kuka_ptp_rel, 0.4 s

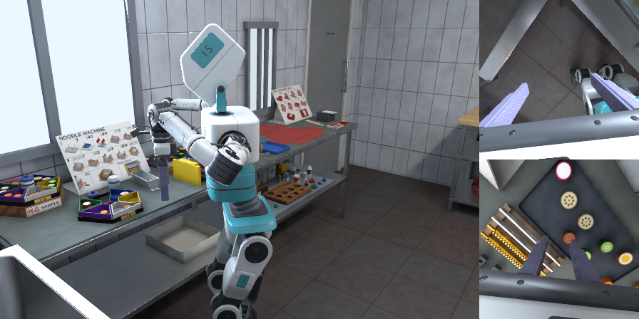R joints 79 99 -79 79 -87 90 -10, 297 -667 951, 0 2 -100, -18 -98 -2, 44. L joints 124 76 -90 126 117 -111 55, 300 320 1106, 0 0 -100, 0 -100 0, 128. Torso joints 373. Base. Camera 250 1572 1626, -15 -93 -32, -99 16 0

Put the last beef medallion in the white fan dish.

R: PTP_REL {A1 -2.55, A2 -0.28, A3 -3.13, A4 -3.77, A5 1.21, A6 -5.45, A7 -2.94}
